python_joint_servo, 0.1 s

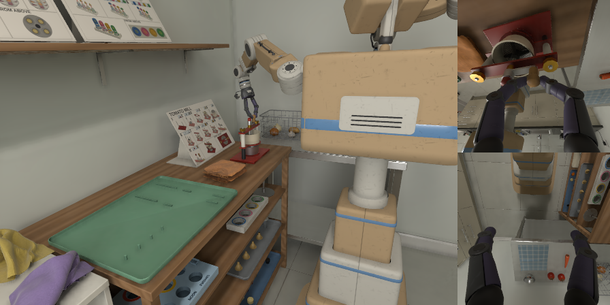R joints 141 -10 -100 90 -68 49 106, 283 14 330, 0 0 -100, 0 100 0, 126, tips 0 -74 146, 0 74 147. L joints -49 137 -14 59 -20 76 -70, 358 579 207, -10 -31 -94, 98 -19 -4, 17, tips 0 16 145, 0 -17 146. Torso joints 543. Base. Camera -996 -9 518, 83 46 -33, 47 -88 -5
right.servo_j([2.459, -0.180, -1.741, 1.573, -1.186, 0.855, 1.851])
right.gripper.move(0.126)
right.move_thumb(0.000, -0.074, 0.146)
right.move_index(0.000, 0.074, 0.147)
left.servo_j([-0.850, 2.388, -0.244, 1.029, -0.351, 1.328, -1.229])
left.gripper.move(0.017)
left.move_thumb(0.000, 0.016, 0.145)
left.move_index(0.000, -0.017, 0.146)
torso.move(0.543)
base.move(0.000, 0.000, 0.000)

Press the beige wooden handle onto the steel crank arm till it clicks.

right.servo_j([2.460, -0.183, -1.743, 1.568, -1.186, 0.857, 1.849])
left.servo_j([-0.870, 2.378, -0.234, 1.021, -0.343, 1.319, -1.227])
left.gripper.move(0.002)
left.move_thumb(0.000, -0.004, 0.136)
left.move_index(0.000, 0.013, 0.131)
